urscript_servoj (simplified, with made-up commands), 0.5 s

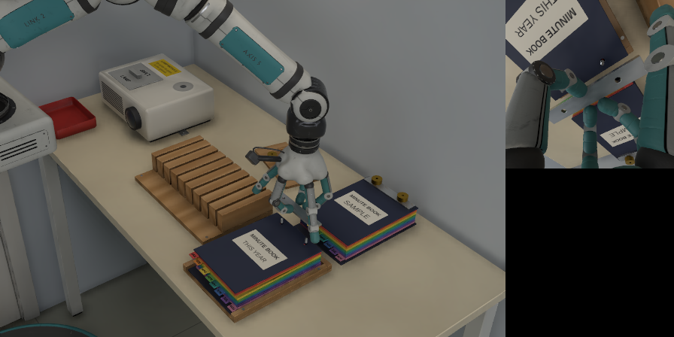R joints 42 53 79 -3 50 -35, 518 -418 857, -6 1 -100, 99 -9 -6, 21, tips 0 -19 133, 97 -32 142, 10 15 133, -10 15 132, -97 -31 142. Torso joints 708. Base. Camera -312 -1234 1756, 54 62 -57, 76 -65 1
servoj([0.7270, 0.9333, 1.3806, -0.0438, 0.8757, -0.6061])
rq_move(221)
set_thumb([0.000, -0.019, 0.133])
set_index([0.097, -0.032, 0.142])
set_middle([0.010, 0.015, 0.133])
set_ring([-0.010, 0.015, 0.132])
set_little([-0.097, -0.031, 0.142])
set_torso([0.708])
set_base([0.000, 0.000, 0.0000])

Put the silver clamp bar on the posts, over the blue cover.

servoj([0.7461, 0.9513, 1.3788, -0.0568, 0.8577, -0.6293])
rq_move(245)
set_thumb([0.000, -0.014, 0.129])
set_index([0.096, -0.031, 0.142])
set_middle([0.009, 0.009, 0.130])
set_ring([-0.009, 0.011, 0.129])
set_little([-0.099, -0.032, 0.140])
set_base([0.000, 0.000, -0.0001])
